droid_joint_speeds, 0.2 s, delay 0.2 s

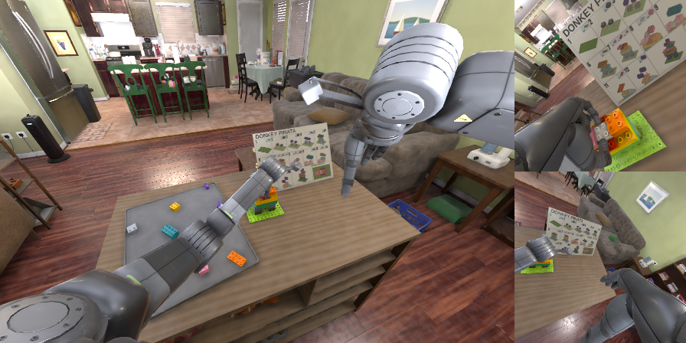R joints 114 18 -83 102 -101 96 -98, 438 6 427, 0 0 -100, 100 0 0, 96, tips 15 -12 123, 21 106 124, 4 106 125, -13 107 122, -28 104 102. L joints 48 13 -25 67 -4 -89 58, 627 274 111, 0 0 -100, -70 -72 0, 16, tips 16 -24 109, 18 -65 110, 6 -45 63, -10 -43 56, -22 -41 51. Torso joints 374. Base. Camera 73 38 662, 73 35 -59, 43 -90 0

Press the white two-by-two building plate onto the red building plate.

[0.00, 0.00, 0.00, 0.00, 0.00, 0.00, 0.00, 0.00, 0.000, 0.000, 0.000, 0.000, 0.000, 0.000, 0.000, 0.000, 0.000, 0.000, 0.000, 0.000, 0.000, 0.000, 0.000, 0.01, 0.00, 0.00, -0.01, 0.00, 0.00, -0.01, 0.86, -0.008, 0.092, 0.046, -0.020, -0.105, 0.068, 0.000, 0.000, 0.000, 0.000, 0.000, 0.000, 0.000, 0.000, 0.000, 0.000, 0.000, 0.000, 0.00]
